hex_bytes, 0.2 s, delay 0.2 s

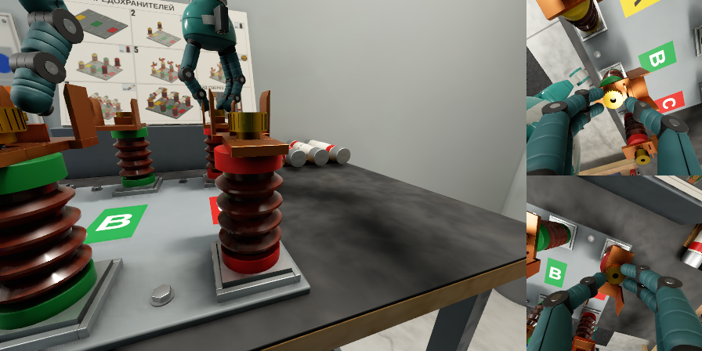R -87 -16 396, 0 100 1, 75 -1 66, 20, tips 0 -19 145, 12 17 146, -12 19 146. L -150 -14 116, 0 100 0, 16 0 99, 28, tips 0 23 146, 12 -22 146, -12 -22 147. Base. Camera 142, 0 30 96, 100 0 0

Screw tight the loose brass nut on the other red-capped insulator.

7F4802803819807259D1C80082E80F8007BA80C8007D380D8048037F97F9813251C61800800800800800800800800800800800800
